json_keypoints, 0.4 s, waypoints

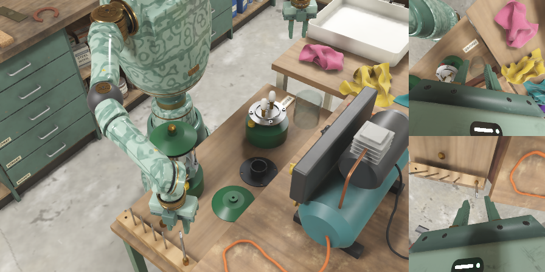R 552 -527 233, 0 1 -100, 91 42 1, 34. L 390 303 308, 1 0 -100, 76 65 0, 35. Base. Camera 1049 -919 1209, -48 50 -72, 77 64 -6
{"right": {"points": [551.9, -528.2, 353.0, 527.7, -538.4, 232.7, 577.1, -515.7, 233.2]}, "left": {"points": [388.9, 302.8, 427.8, 410.7, 320.6, 307.9, 368.6, 284.8, 307.6]}, "base": [0.0, 0.0, 0.000]}

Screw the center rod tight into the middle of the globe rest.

{"right": {"points": [551.0, -526.6, 284.8, 526.6, -536.5, 164.7, 576.1, -514.2, 165.0]}, "left": {"points": [389.0, 302.7, 427.6, 410.8, 320.5, 307.7, 368.6, 284.8, 307.5]}, "base": [0.1, -0.1, 0.000]}
